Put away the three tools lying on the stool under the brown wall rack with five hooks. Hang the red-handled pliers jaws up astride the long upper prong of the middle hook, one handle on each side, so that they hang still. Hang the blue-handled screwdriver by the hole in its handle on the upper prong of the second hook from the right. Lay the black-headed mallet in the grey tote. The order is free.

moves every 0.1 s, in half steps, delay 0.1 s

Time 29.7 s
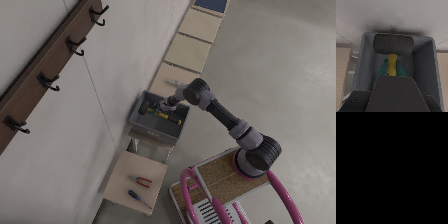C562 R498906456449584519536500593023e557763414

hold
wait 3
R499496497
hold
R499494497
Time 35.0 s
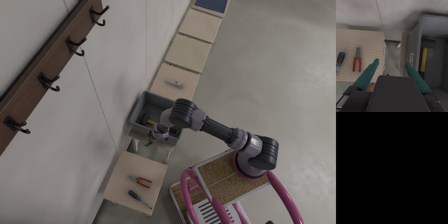C562 R496901395471595510534500594076e535747372

R501506390496500488500
R501512390496500488500
R499522393496500488500
R500540399495500489500
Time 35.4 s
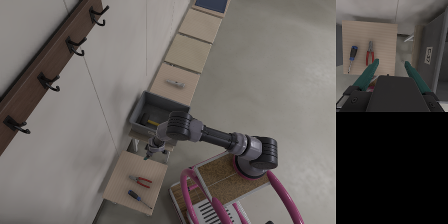C562 R496903372479598507534500594076e532747356

R501556412497500491500
R502574425498500492500
R500586435497502493500
R500594450498502496500
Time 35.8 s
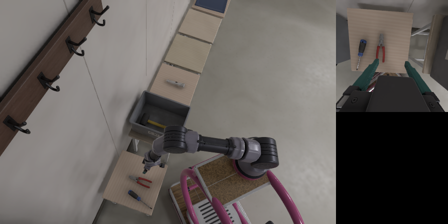C562 R495915353487599505534500594076e528757344

R501594455498500496500
R501590460498500496500
R502582465498502496500
R502560472
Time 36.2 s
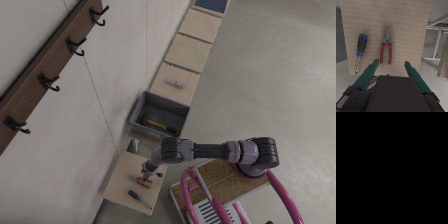C562 R495935343491600503535500594076e527778339

R501536484
R500516493
R502506497500500500500
R499500497
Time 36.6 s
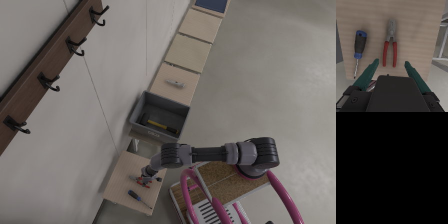C562 R495945339492600503535500594076e527788337

hold
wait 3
R502498501
R503498502
hold
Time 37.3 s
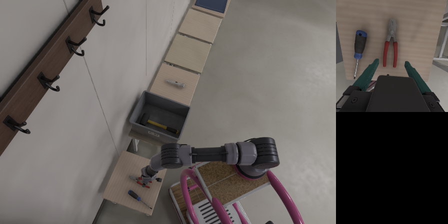C562 R495945338492600503535500594076e527788337

hold
hold
R498512496
R494530494500498500500
R494546494
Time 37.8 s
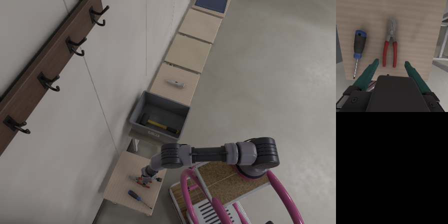C562 R495946339492600503535500594076e527789337

R493554496
R497548498
R498534499
R500516500
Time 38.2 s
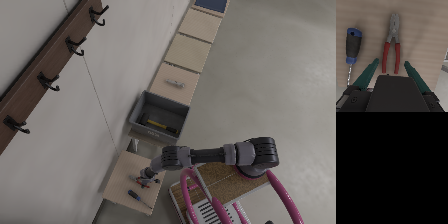C562 R493957338492600503535500594076e530801337

hold
hold
R500498500500500500493
hold
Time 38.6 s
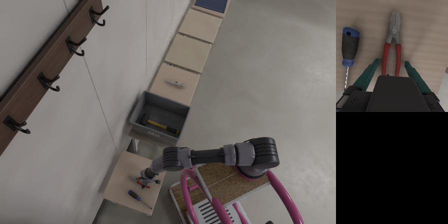C562 R493959338492600503535500594076e530804337

hold
R503496499500500500493
hold
R500498500500500500493
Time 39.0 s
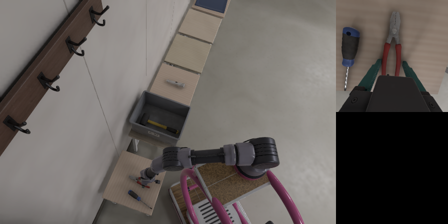C562 R493959338492600503535500594062e530804338

hold
R500498500502500501493
hold
R500498500500500500493
